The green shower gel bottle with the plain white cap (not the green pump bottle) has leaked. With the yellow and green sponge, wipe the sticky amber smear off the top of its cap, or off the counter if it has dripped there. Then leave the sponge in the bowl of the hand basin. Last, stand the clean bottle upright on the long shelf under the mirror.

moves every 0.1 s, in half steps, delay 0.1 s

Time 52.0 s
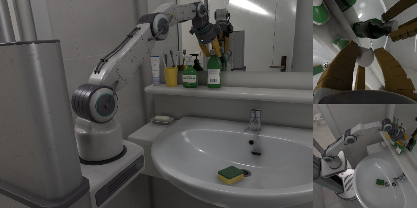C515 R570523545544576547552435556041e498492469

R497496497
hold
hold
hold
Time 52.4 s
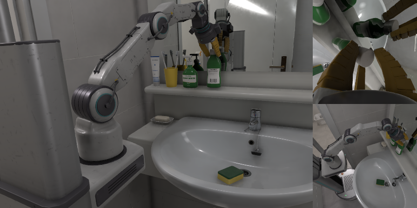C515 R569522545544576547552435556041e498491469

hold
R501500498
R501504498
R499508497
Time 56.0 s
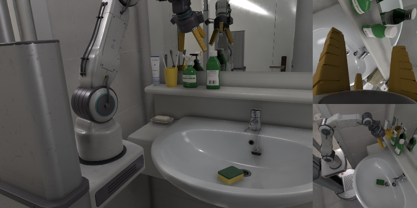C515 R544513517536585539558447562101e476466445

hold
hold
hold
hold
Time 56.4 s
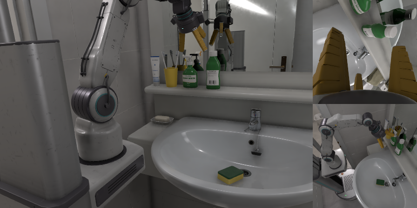C515 R544513517536585539558447562101e476466446

hold
hold
hold
hold
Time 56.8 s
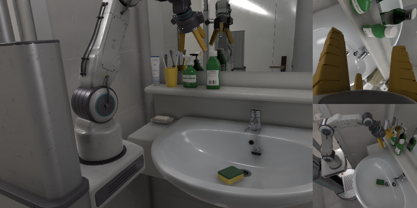C515 R544513517536585539558447562101e476466446

hold
hold
hold
hold
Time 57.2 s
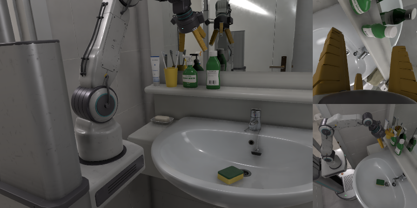C515 R544513517536585539558447562101e476466446

hold
hold
hold
hold
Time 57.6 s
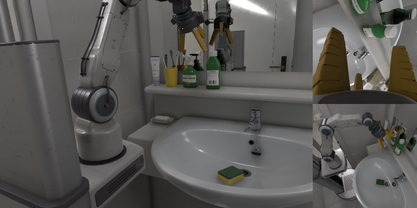C515 R544513517536585539558447562101e476466446

done
